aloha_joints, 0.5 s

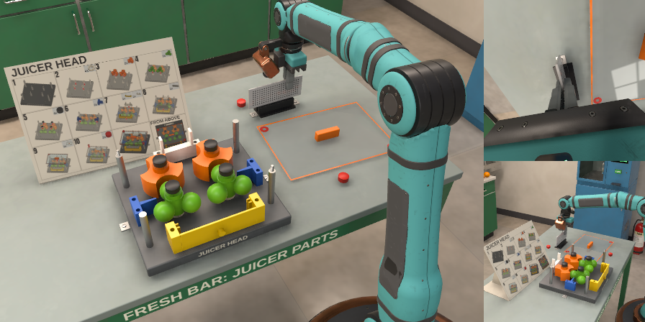R joints 8 11 93 0 75 -95, 757 -97 78, 0 0 -100, -100 4 -1, 3. Base. Camera -253 559 884, 66 -32 -68, -45 -89 -1
[0.137, 0.188, 1.630, -0.003, 1.314, -1.664, 0.03, 0.000, 0.000, 0.000]

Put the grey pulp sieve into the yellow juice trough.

[0.136, 0.183, 1.616, -0.003, 1.334, -1.662, 0.00, 0.000, 0.000, 0.000]
